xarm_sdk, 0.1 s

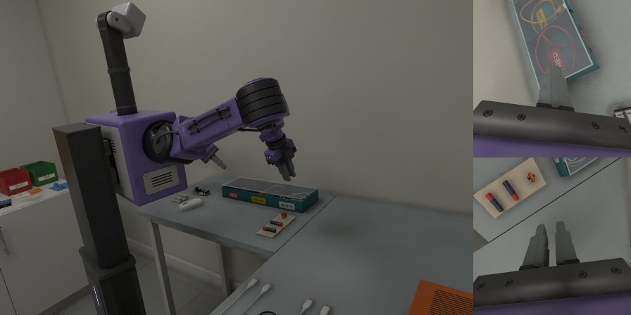R 446 -290 201, 34 0 -94, 94 -9 34, 15. L 516 179 137, 34 -64 -69, -72 30 -63, 0. Base. Camera -336 -1012 573, 60 76 -26, 76 -64 -12
right.set_servo_cartesian([445.8, -290.2, 200.9, 160.2, -1.6, 85.3])
right.set_gripper_position(138)
left.set_servo_cartesian([515.8, 179.3, 137.0, -137.7, -20.7, -130.4])
left.set_gripper_position(0)
base.move(0.0, 0.0, 0.0)

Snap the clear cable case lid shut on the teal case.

right.set_servo_cartesian([446.3, -290.5, 200.6, 160.3, -1.6, 85.3])
left.set_servo_cartesian([521.0, 137.2, 136.7, -144.5, -21.8, -117.4])
left.set_gripper_position(1)
base.move(0.1, 0.0, 0.0)
